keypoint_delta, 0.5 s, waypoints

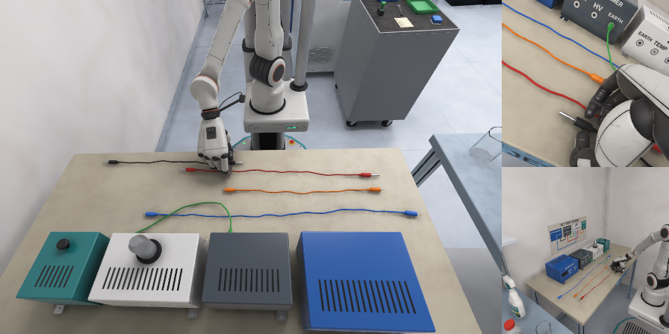R -125 718 532, 15 99 0, -4 1 -100, 11, tips 24 43 154, 25 90 156, 9 62 105, -14 58 94, -30 56 85. Base. Camera 1564, -5 81 58, 100 6 0

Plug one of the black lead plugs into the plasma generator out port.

R500503500501499494501499510t500505501i500494501m500499499r500500500l500500500
